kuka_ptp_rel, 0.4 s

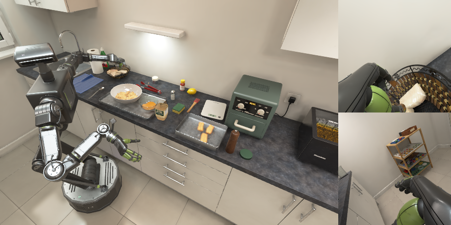R joints 10 61 -20 128 -8 -90 152, 487 -419 111, 90 -4 -43, -4 -100 0, 96, tips 15 -12 123, 21 106 124, 4 106 126, -13 107 121, -27 101 104. L joints 86 88 -94 86 35 -66 67, 424 710 84, -4 36 -93, -55 -78 -28, 26, tips 15 -19 125, 15 -75 126, 6 -43 74, -10 -40 66, -21 -39 60. Torso joints 440. Base. Camera 499 -1098 911, 18 75 -63, 98 -22 1

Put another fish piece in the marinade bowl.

L: PTP_REL {A1 -1.26, A2 -0.58, A3 -0.66, A4 -0.99, A5 -0.46, A6 1.42, A7 1.47}
L: GRIP(25.8)
